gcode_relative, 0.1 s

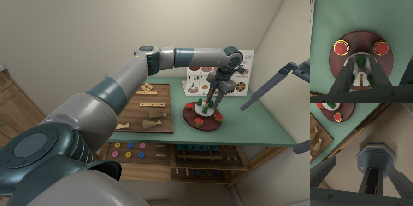R 454 -45 310, -10 25 -96, -20 -95 -22, 128. L 700 137 93, 0 0 -100, -47 -88 0, 39. Base. Head 40 43. Camera 120 54 566, 56 47 -68, 64 -77 0

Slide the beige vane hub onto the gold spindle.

T2 G91 G1 X4.1 Y1.8 Z15.5 A-0.1 B0.0 C0.5 S55.5
